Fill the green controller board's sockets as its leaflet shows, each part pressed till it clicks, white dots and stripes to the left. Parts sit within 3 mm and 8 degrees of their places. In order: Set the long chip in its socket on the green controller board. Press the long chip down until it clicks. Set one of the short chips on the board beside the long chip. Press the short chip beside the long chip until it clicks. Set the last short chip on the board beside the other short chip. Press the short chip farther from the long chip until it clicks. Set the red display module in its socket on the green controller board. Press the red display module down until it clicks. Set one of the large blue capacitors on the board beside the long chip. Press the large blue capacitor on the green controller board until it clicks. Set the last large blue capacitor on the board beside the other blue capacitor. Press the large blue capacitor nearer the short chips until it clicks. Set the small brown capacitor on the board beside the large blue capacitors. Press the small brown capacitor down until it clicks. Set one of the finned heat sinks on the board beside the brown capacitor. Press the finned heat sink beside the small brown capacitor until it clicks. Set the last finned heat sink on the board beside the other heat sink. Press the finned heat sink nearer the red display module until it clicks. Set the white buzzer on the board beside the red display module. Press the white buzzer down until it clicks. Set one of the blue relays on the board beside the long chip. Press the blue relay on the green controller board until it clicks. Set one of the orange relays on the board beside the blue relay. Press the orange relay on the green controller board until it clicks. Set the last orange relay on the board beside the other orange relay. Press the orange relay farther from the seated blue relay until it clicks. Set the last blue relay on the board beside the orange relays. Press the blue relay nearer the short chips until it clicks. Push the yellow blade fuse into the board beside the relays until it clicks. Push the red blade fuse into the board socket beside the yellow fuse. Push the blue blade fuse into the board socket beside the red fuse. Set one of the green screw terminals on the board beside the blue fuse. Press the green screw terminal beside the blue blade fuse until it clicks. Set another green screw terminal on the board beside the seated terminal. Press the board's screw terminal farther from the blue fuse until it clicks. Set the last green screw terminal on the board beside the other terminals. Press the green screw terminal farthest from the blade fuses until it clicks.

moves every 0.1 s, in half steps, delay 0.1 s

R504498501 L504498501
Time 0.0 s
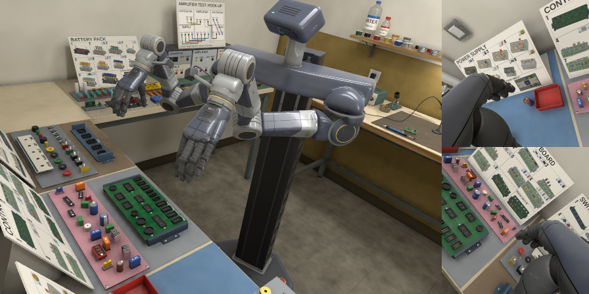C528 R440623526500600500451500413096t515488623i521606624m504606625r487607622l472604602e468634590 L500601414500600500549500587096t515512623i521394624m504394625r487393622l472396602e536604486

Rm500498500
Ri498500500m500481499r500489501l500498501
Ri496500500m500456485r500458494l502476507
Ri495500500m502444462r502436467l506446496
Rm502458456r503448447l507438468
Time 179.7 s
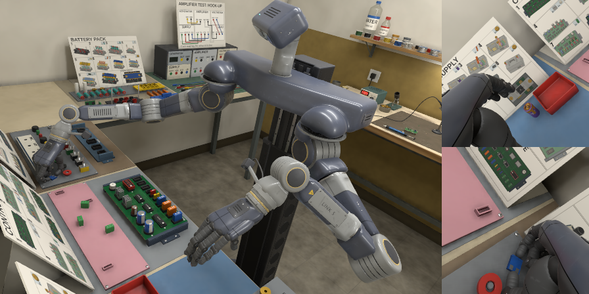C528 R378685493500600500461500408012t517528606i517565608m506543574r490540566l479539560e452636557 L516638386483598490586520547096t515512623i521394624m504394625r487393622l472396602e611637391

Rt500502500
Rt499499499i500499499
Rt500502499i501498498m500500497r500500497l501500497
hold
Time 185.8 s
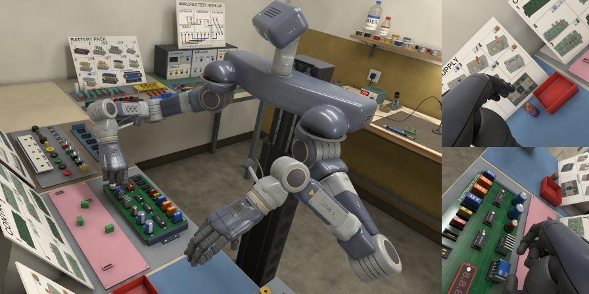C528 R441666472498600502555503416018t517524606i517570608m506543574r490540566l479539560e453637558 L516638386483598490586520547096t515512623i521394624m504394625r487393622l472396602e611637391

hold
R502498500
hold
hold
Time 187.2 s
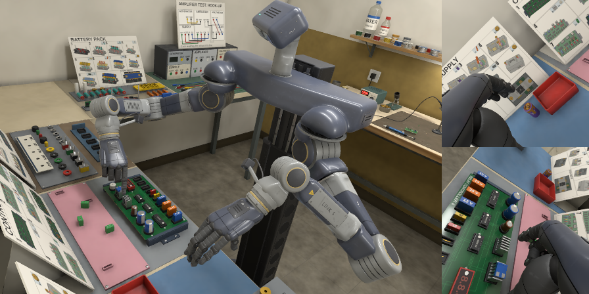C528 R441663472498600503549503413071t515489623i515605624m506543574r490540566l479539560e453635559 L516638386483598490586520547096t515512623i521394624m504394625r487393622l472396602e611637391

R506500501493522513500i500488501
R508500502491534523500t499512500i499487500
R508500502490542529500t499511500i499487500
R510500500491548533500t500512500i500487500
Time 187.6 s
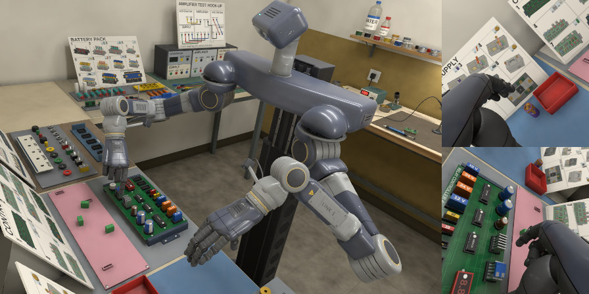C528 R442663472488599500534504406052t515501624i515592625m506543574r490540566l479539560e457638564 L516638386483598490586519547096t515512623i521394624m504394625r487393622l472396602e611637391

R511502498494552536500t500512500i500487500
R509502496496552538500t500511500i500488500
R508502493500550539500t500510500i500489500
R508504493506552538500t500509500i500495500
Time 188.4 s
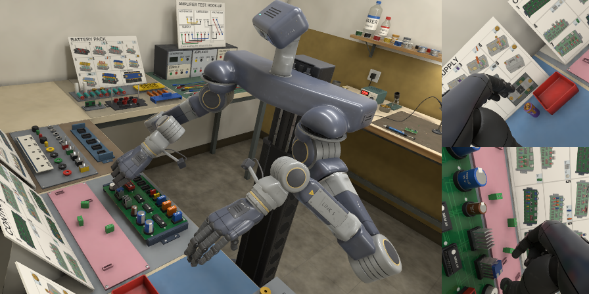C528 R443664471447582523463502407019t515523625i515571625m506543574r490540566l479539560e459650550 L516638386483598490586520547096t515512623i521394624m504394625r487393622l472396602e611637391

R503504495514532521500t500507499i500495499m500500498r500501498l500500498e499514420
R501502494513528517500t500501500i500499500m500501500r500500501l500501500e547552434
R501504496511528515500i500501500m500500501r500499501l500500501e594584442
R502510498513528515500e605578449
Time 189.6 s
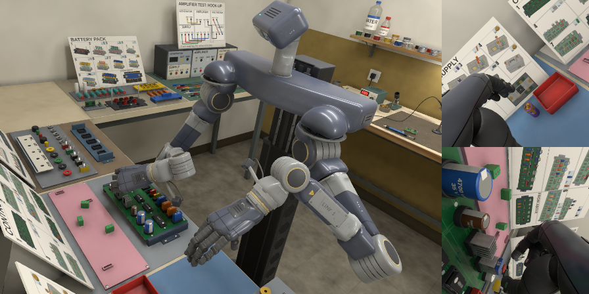C528 R444666470447558562424500435015t515526624i516568625m506543574r490540566l478539560e477667524 L516638386483598490586520547096t515512623i521394624m504394625r487393622l472396602e611637391

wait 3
R499500504
hold
hold
R502500502
hold
hold
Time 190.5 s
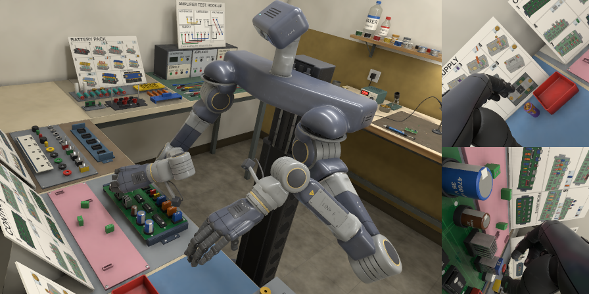C528 R443666470447558562424500435015t515525624i516568625m506543574r490540566l478539560e477667524 L516638386483598490586520547096t515512623i521394624m504394625r487393622l472396602e611637391

R501506504
R503512505e523510509
R503516505e531514509
R502518502t500503500i500498500e529512508
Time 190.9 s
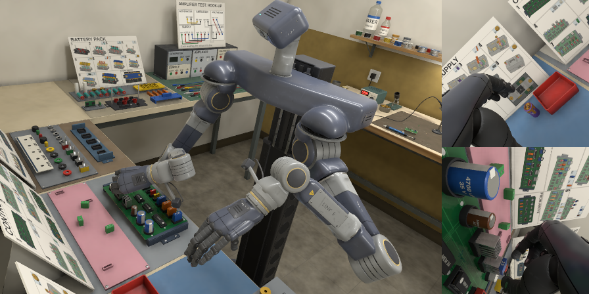C528 R444667471447558562424500435015t515525624i516568625m506543574r490540566l478539560e479668525 L516638386483598490586520547096t515512623i521394624m504394625r487393622l472396602e611637391

R500516502t500505500i500497500e523510507
R500510502e520508504
R502506502t500504500i500497500
Rt500504500i500497500
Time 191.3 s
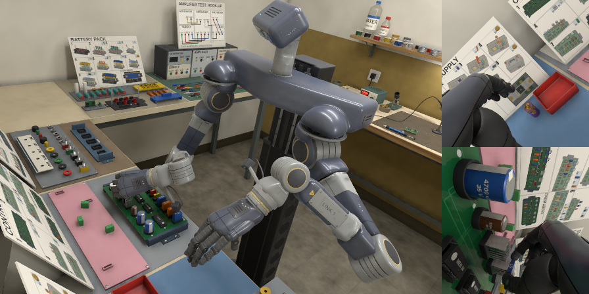C528 R444671471447558562424500435010t515530624i516566625m506543574r490540566l479539560e485670526 L516638386483598490586520547096t515512623i521394624m504394625r487393622l472396602e611637391

Rt500504500i500497500
Rt500504500i500496500
Rt500502500i500499500
R500498502t500506498i500495498m500500499r500500498l500500499
R498486500497502497500t501510496i501491497m500500497r500500497l501500497e498500489
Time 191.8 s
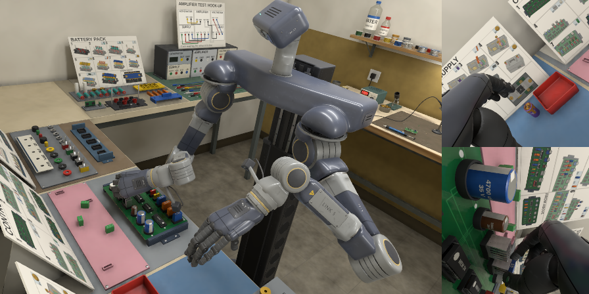C528 R444671471447558562424500435007t515532625i516564626m506543574r490540566l478539560e485671526 L516638386483598490586520547096t515512623i521394624m504394625r487393622l472396602e611637391

R494472499490504492500t501511496i501490497e496498479
R487474493475510482500t501511496i501490497m500500497r500500497l501501497e493496474
R480484488461516471500m500500497r500500497l501501497
R476492487452518465500t501510497i502489497m500500497r500500497
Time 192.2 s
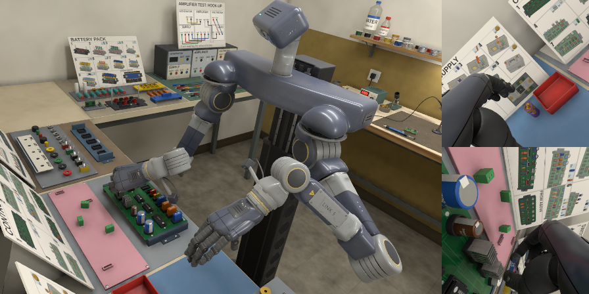C528 R442667469457570556420500439004t515534624i515563625m506544571r490540563l479540556e484670523 L516638386483598490586520547096t515512623i521394624m504394625r487393622l472396602e611637391

R474494486446520466500m500500497r500500497l500500498
R474496488443522468500
R476498489443522470500m500500497r500501497l500500498
R476502489443520471500
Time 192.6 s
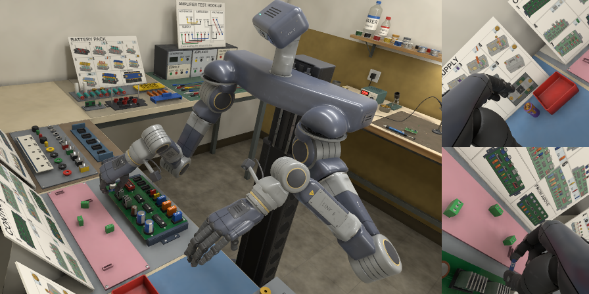C528 R438667465485595527412500453005t515534624i516563625m506544568r490540559l479540554e482669520 L516638386483598490586520547096t515512623i521394624m504394625r487393622l472396602e611637391

R476506489440520473500m500500497l500501498
R476510489439522477500
R478514489439522479500m500501498r499501499
R480520490440520483500t501511497m500501498l500501499
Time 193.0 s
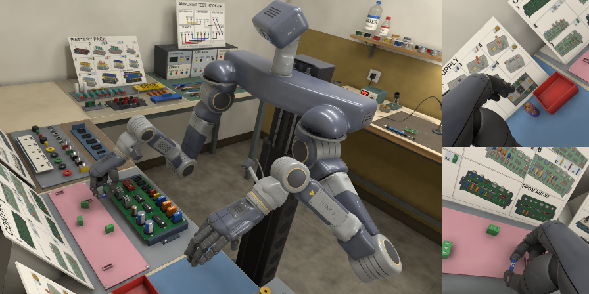C528 R433669460504599489406500466005t515534624i516563625m506544565r491541558l479541552e487671522 L516638386483598490586520547096t515512623i521394624m504394625r487393622l472396602e611637391

R481526492444518486500
R487532495455516490500r500501499
R493536496471510494500
R497524497484504497500
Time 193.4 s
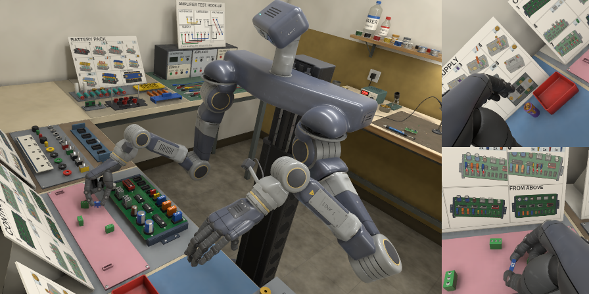C528 R429675456511584448402500480005t515534624i516563625m506545563r490542556l478542551e501675527 L516638386483598490586520547096t515512623i521394624m504394625r487393622l472396602e611637391

R498508500
hold
hold
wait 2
R504500499511500504500t501509497i501490497r500501499
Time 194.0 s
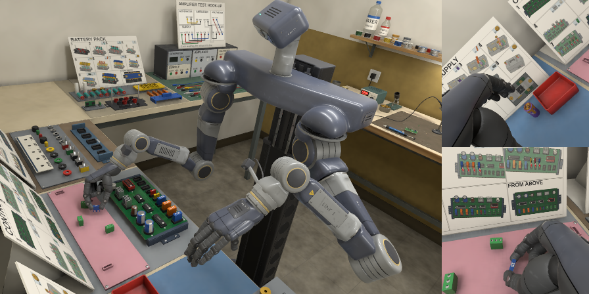C528 R429677456511582444402500481005t515534624i516563625m506545563r490542556l478542551e505675528 L516638386483598490586520547096t515512623i521394624m504394625r487393622l472396602e611637391

R507502497523500509500t501507498i501493498
R504502499517500508500t500505499i500494499r500501500
R502504500t500504499i500495499m500500501r500500501l500500501
R500506502i500496499m500500502r500499502
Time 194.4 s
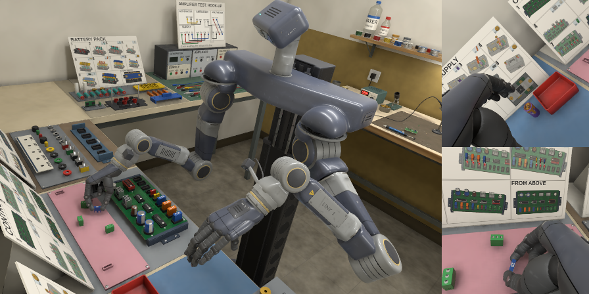C528 R430678455507588453402498481006t515533624i516563625m506545563r490543556l478542551e503675528 L516638386483598490586520547096t515512623i521394624m504394625r487393622l472396602e611637391

R500506502t501503499i501497499m500500503r500499503l501499502
R502504502m500500503l501499502
R502502502t500502500i500498500
Rt500501500i500499500m500500499r500500499l500500499
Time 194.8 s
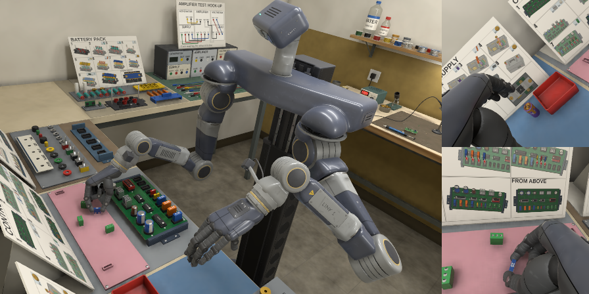C528 R430679456507588453402498481006t515533624i516564625m506544565r490542559l479541553e504675528 L516638386483598490586520547096t515512623i521394624m504394625r487393622l472396602e611637391

Rt500499500i500501500m500500498
Rt500498500i500502500
Rt500497500i500503500l500501499
Rt500496500i500504500
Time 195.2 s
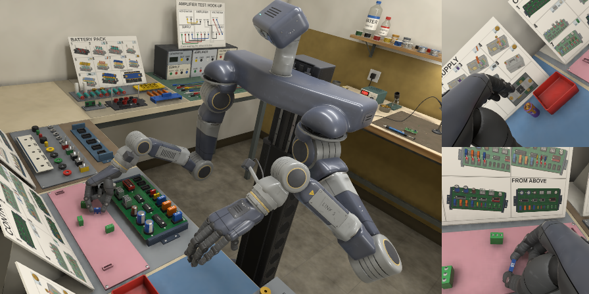C528 R430679456507588453402498481008t515532624i516565625m506544564r490542558l478541552e504675528 L516638386483598490586520547096t515512623i521394624m504394625r487393622l472396602e611637391

Rt500494500m500499504r500499502l500499502
Rm500499507r500497503l501498505
Rm500499507r500499506
Rm500500506
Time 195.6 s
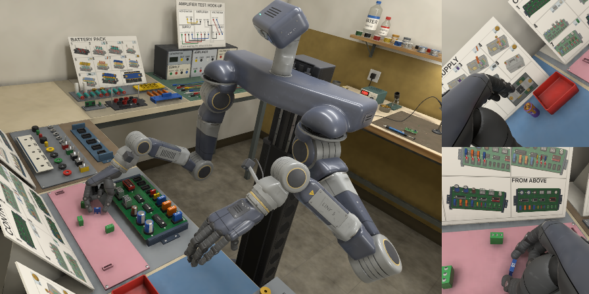C528 R430679456507588453402498481015t515526624i516569625m506543568r490541559l478540554e504675528 L516638386483598490586520547096t515512623i521394624m504394625r487393622l472396602e611637391

Rt500499500i499500500m500500502l500500502
R500490502m500500502r500500502l500500502
R502480502r500500502
R502468500506500501500m500501502r500500502l500500502
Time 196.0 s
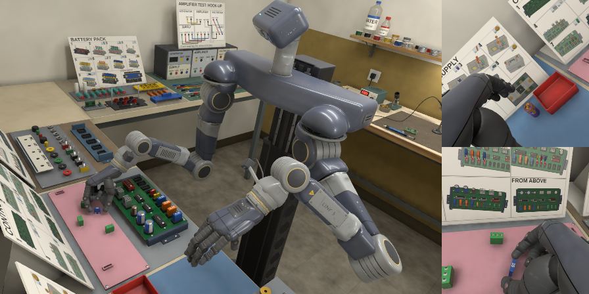C528 R430679456507588453402498481016t515525624i515569625m507543573r490540564l479539557e503675528 L516638386483598490586520547096t515512623i521394624m504394625r487393622l472396602e611637391

R502462500514500503500
R500460498516500503500
R500466498516500503500
R502480500
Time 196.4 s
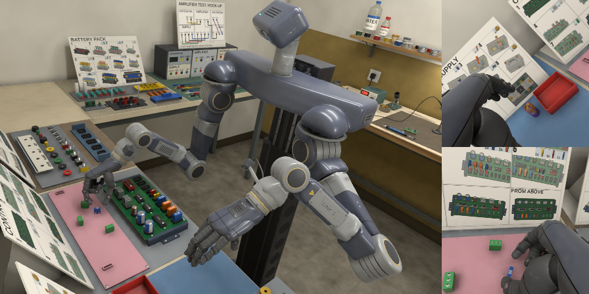C528 R430671455505592460402498481017t515525624i515569625m507544574r490540566l478539559e496674525 L516638386483598490586520547096t515512623i521394624m504394625r487393622l472396602e611637391

hold
hold
hold
R500498502
Rt500496501i501505501m499500504
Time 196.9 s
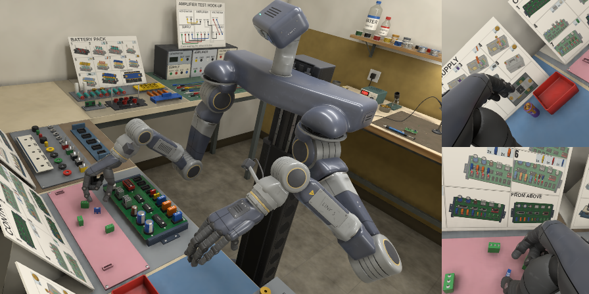C528 R430669455505593464402497481017t515525624i515569625m507544574r490540566l478539559e493673524 L516638386483598490586520547096t515512623i521394624m504394625r487393622l472396602e611637391

Rt500485502i502517502m499502520
Rt500473501i504528501m498522542
Rt500469498i507529498m500555545
Rt500477496i507520496m501551530
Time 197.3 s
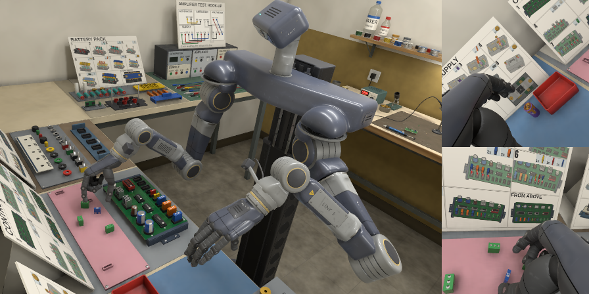C528 R430669455505593464402498481031t515516626i516580627m506543587r490540566l478539559e493673524 L516638386483598490586520547096t515512623i521394624m504394625r487393622l472396602e611637391

Rt500487497m502539508
Rm501519500
Rt500498500
hold
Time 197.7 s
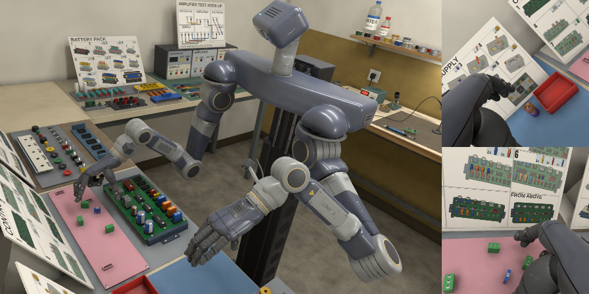C528 R430669455505593464402497481096t515488623i523602625m506601625r490540566l478539559e493673524 L516638386483598490586520547096t515512623i521394624m504394625r487393622l472396602e611637391

hold
Re505502487
Re515502477
Re518500473
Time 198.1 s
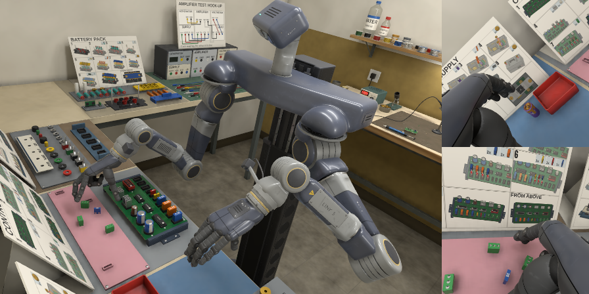C528 R429669456505593464402497481096t515488623i523602626m506606625r490540566l478539559e493673523 L516638386483598490586520547096t515512623i521394624m504394625r487393622l472396602e611637391

Re518500473
Re518500473
Re518498475
Re518498475
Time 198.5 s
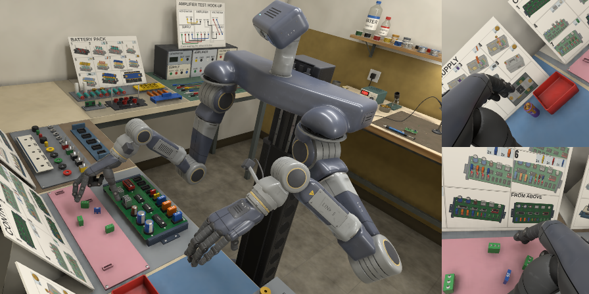C528 R430669455505593464402498481096t515488623i523602626m506606625r490540566l478539559e498674517 L516638386483598490586520547096t515512623i521394624m504394625r487393622l472396602e611637391

Re518496473
Re518496471
Re518494471
Re519494469
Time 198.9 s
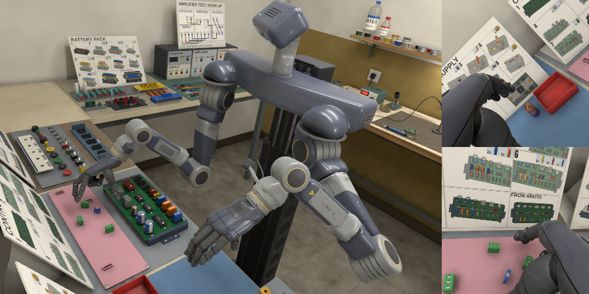C528 R430669456505593464402498481096t515488623i523602626m506606625r490540566l478539559e502673512 L516638386483598490586520547096t515512623i521394624m504394625r487393622l472396602e611637391

R500498500e519492467
Re522490466
Re522488464
Re524488462
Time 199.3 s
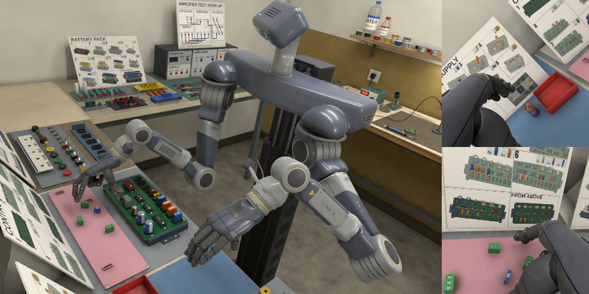C528 R430668455505593464402498481096t515488623i523602626m506606625r490540566l478539559e507672505 L516638386483598490586520547096t515512623i521394624m504394625r487393622l472396602e611637391

Re525484458
Re526480452
Re529474449
Re530470447
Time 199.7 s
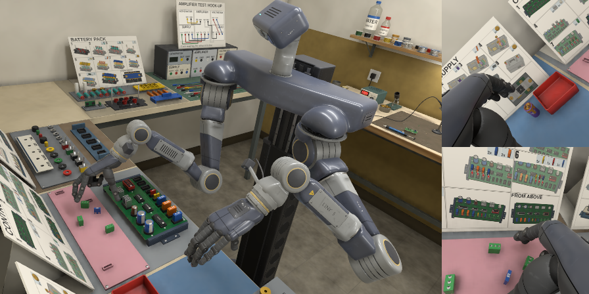C528 R429669455505593464402497481096t515488623i523602626m506606625r490540566l478539559e512668496 L516638386483598490586520547096t515512623i521394624m504394625r487393622l472396602e611637391

Re529464443
Re529458441
Re527450440
Re525444440
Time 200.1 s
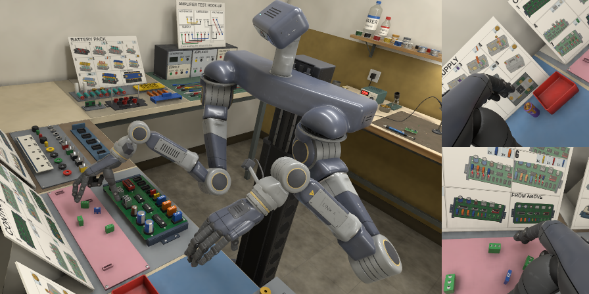C528 R430669455505593464402498481096t515488623i523602626m506606625r490540566l478539559e519661484 L516638386483598490586520547096t515512623i521394624m504394625r487393622l472396602e611637391

R500500502502500498500t500505502i501499500m500497500e521440441
R500500500511496494500t500513502i501491500m500488500e496450452
R498498498521490486500t500513501i500491500
R495498497535486479500t500511500m500488500
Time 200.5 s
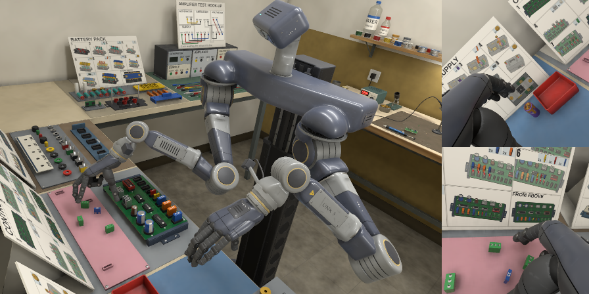C528 R430669455507594467402500479093t515493624i524598627m506602625r490540566l478539559e522649472 L516638385483598490586520547096t515512623i521394624m504394625r487393622l472396602e611637391

R493498494547484473500t500509499i500493499m500488500
R495500495553494470500t500511500i500491500m500488500e444450466
R497500497557506473500t500513500i500490500m500488500
R498498500546526483500t500512500i500490500m500488500
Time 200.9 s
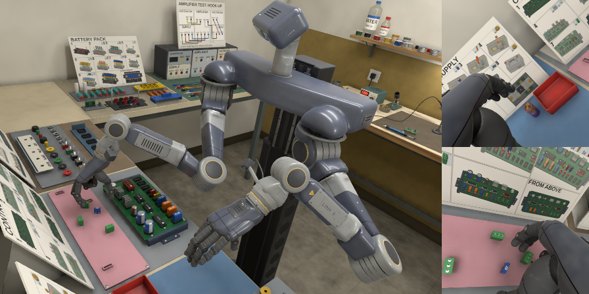C528 R429669455528596500407527476065t515507624i524587626m506586625r490540566l478539559e510641465 L516638386483598490586520547096t515512623i521394624m504394625r487393622l472396602e611637391

R497498503534544495500t500510500i500489500m500488500
R499498504519554506500t500509500i500488500m500488500
R501500504509560516500t500509500i500487500m500488500e511498498
R503500505505560526500t500510500i500487500m500489500
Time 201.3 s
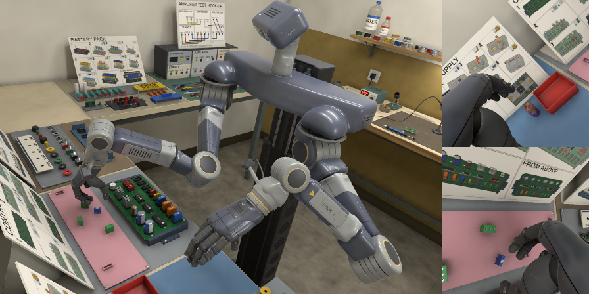C528 R429669455537591517407537506040t515519624i524576626m506573626r490540566l478539559e506637463 L516638385483598490586520547096t515512623i521394624m504394625r487393622l472396602e611637391

R505498505504558531500t500510500i500493500m500494500
R505500505504554538500t500501499i500497499m500498499
R506500501507550542500t500502499i500497499m500497499r500500499l500500499
R508500502510544547500i500498500m500499500r499500500l501500500
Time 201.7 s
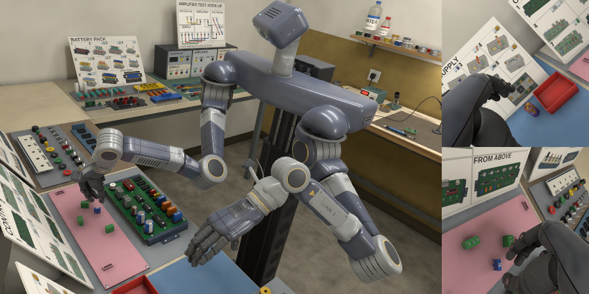C528 R429669455519598506415513552017t515531624i524562626m506562625r490540566l478539559e512640465 L516638386483598490586520547096t515512623i521394624m504394625r487393622l472396602e611637391

R508500500512536552500t500503500i500498500m500499500r500500499l501500499
R508502500513518556500t500503500r500500498l500500499
R508504502512496558500l500500498
R507506504507468546500t500500501r500500501l500500501
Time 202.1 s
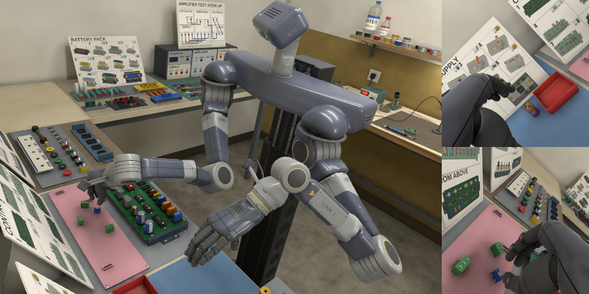C528 R430669455482597514433478571014t515532624i524560625m506560625r490540565l479539558e519650472 L516638385483598491586520547096t515512623i521394624m504394625r487393622l472396602e611637391

R507504508502446529500t500501500i500499500m500499500
R504502509499436514500i500501500m500500501
R500502508497434505500t500501500
R498500508496432499500i500501500m500501500
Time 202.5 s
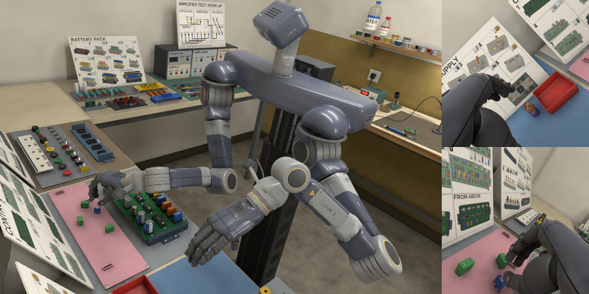C528 R430669455455589504421458544012t515533624i524560625m506560625r490540566l479539559e525666494 L516638386483598491586520547096t515512623i521394624m504394625r487393622l472396602e611637391

R498498508497432495500
R499498506500432492500
R497500505502432490500
R497500505504432489500
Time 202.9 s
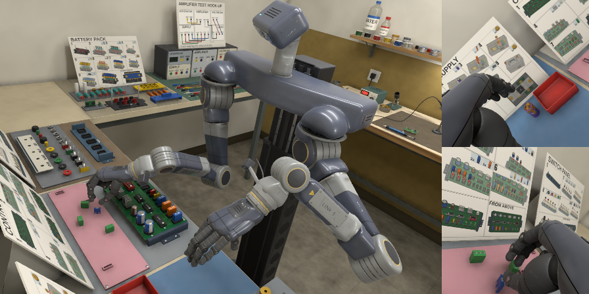C528 R430669455462590481408461500013t515533624i524561625m506561625r490540566l479539559e521674514 L516638386483598490586520547096t515512623i521394624m504394625r487393622l472396602e611637391

R497500503506432489500
R496498501510432490500
R496498499512432492500
R498498498512432492500
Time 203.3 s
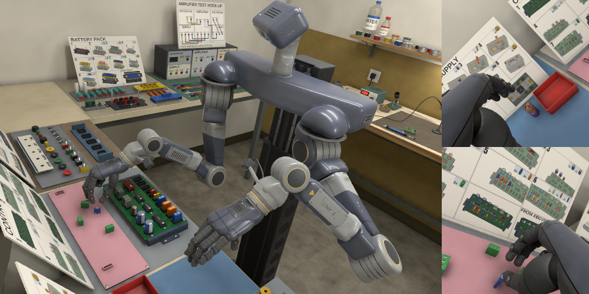C528 R429670456479594472415469458013t515533624i524561625m506561625r490540566l479539559e516674512 L516638386483598490586520547096t515512623i521394624m504394625r487393622l472396602e611637391

R498496500513432495500
R496496499517432497500e427462429
R498498500518434500500
R500498500518434502500
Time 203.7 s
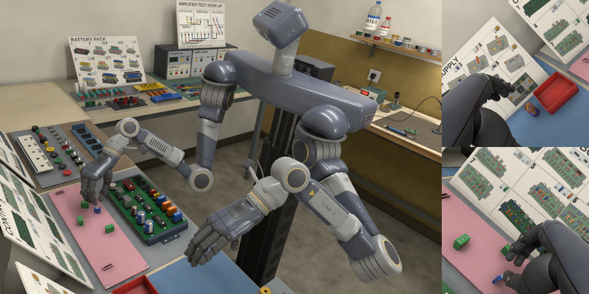C528 R429670455499598479450481415013t515533624i524561625m506561625r490540566l479539559e502668496 L516638386483598490586520547096t515512623i521394624m504394625r487393622l472396602e611637391

R500498502518434504500
R500500500517436506500
R500500500517440508500
R502500500514450509500
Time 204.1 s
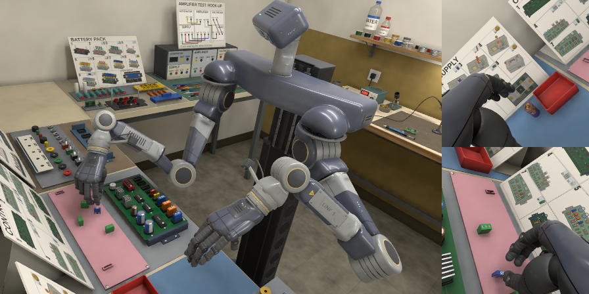C528 R429670455504600493498493400013t515533624i524561625m506561625r490540566l479539559e488661491 L516638386483598490586520547096t515512623i521394624m504394625r487393622l472396602e611637391

R502500500510462508500e469492512
R502500500505478505500e475502521
hold
hold
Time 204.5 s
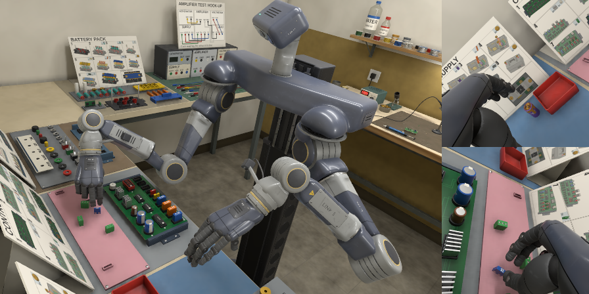C528 R429670455499600502526502403013t515533624i524561625m506561625r490540566l479539559e480659493 L516638386483598490586520547096t515512623i521394624m504394625r487393622l472396602e611637391

hold
R502500502500500500500
hold
R500496502502500500500e489500512
R502488502509498498500e464502544
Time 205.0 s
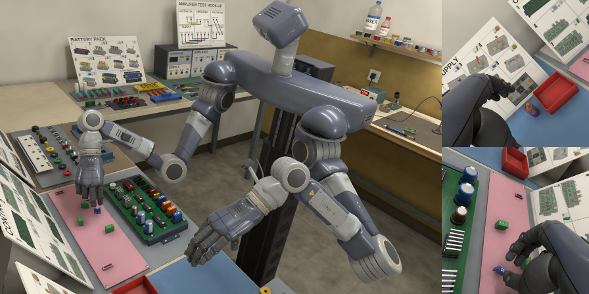C528 R429670455499600502527502404013t515533624i524561625m506561625r490540566l479539559e480659493 L516638386483598490586520547096t515512623i521394624m504394625r487393622l472396602e611637391

R505484505515498495500e446500564
R509488508518498494500e441492565
R514488511524502493500e440482563
R521488517534508495500e437472566
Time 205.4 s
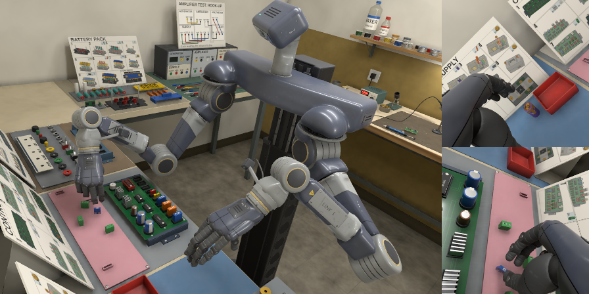C528 R430667456502599512529511405013t515533624i524561625m506561625r490540566l479539559e471659504 L516638386483598490586520547096t515512623i521394624m504394625r487393622l472396602e611637391

R526488522537514498500e435462564
R531490527534528505500e455472558
R534492532526546514500e479488553
R534492532516554522500e491498553
